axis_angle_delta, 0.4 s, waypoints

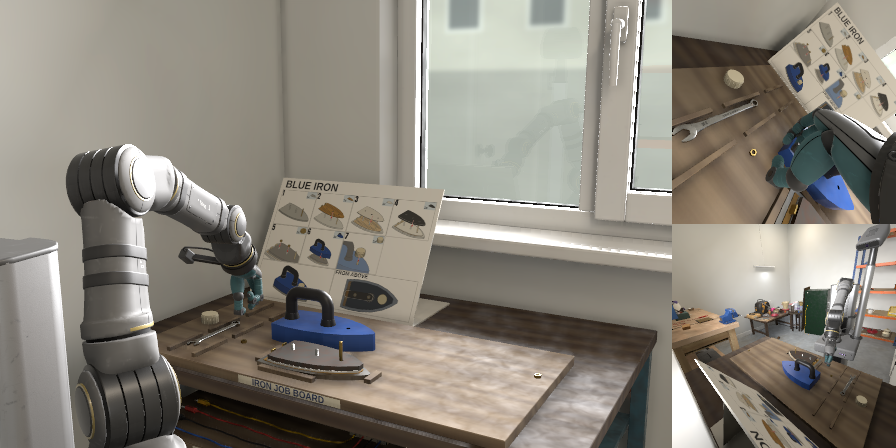R 520 120 80, 0 2 -100, 100 7 0, 11, tips 14 23 90, 14 56 92, 5 37 62. Base. Camera -578 -574 498, 89 42 -19, 42 -91 -1

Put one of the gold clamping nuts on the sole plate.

position: 0.9 1.5 -3.5; rotation: -0.09 0.00 1.00 11.9; gripper: 1.1; thumb: 0.0 0.1 0.0; index: 0.0 0.0 0.0; middle: 0.0 0.0 0.0
base: 0.0 0.0 0.0
